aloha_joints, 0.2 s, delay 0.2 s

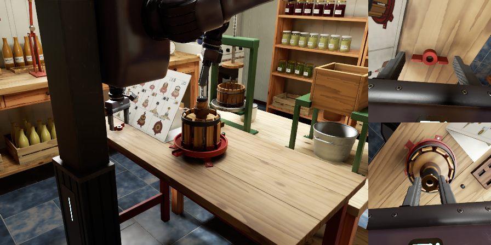R joints 111 34 -104 122 -70 22 45, 349 -56 283, -16 15 -98, 71 71 -1, 29. L joints 75 84 -125 120 -44 -24 -143, 256 349 25, 0 0 -100, -98 -18 0, 84. Torso joints 821. Base. Camera -487 -757 564, 67 64 -38, 69 -73 1
[1.305, 1.458, -2.181, 2.087, -0.772, -0.423, -2.497, 0.76, 1.935, 0.591, -1.820, 2.130, -1.223, 0.390, 0.785, 0.26, 0.821, 0.000, 0.000, 0.000]

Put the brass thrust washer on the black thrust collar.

[1.250, 1.432, -2.160, 2.058, -0.735, -0.426, -2.505, 0.76, 1.858, 0.586, -1.870, 2.118, -1.177, 0.291, 0.757, 0.00, 0.821, 0.000, 0.000, 0.000]
